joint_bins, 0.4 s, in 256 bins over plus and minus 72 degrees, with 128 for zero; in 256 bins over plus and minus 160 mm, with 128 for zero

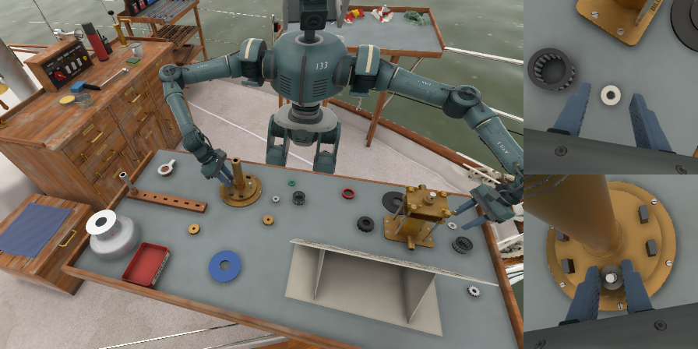R joints 91 62 -109 103 -66 55 -62, 439 -219 937, 0 50 -87, 100 0 0, 24. L joints 81 73 -101 44 -48 82 -107, 432 586 938, 17 -47 -87, -94 -34 0, 44. Torso joints 440. Base. Camera 1048 118 1724, -63 -21 -75, -26 96 -5

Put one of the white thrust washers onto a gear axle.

126 127 128 127 127 126 127 39 128 128 128 128 128 128 128 103 128 128 128 128
